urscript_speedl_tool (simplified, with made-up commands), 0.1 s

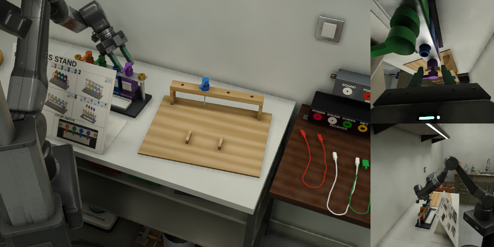R -215 1093 1519, 51 77 -38, 60 0 80, 45. Base. Camera 2095, 1 67 74, 100 -1 0

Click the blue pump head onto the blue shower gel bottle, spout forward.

speedl(in_tool([-0.115, 0.011, -0.125, 0.00, -0.04, 0.00]), a=5)
rq_move(150)
set_base([0.000, 0.000, 0.00])
